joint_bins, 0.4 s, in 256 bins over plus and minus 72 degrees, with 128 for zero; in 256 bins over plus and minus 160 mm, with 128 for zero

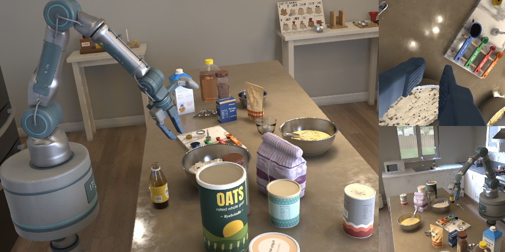R joints 6 18 123 36 28 18, 535 17 166, 30 24 -92, 74 55 38, 26. Torso joints 272. Base. Camera 593 -1586 853, -1 92 -39, 99 -3 -10

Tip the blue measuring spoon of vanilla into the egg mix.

127 146 123 128 125 152 72 128 128 128 128
